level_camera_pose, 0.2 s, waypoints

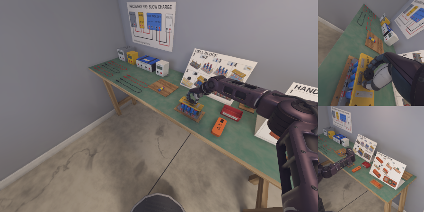R 201 433 486, 1 100 0, -47 1 88, 38, tips 13 14 104, 20 64 105, 5 65 105, -8 34 55, -18 33 48. Base. Camera 526, 0 70 72, 100 0 0
R550608372501600500453501588038t500500500i500500500m500500500r500500500l500500500 B500500500

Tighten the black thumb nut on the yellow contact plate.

R550608372501600500422501563037t500501500i500499500l500499501
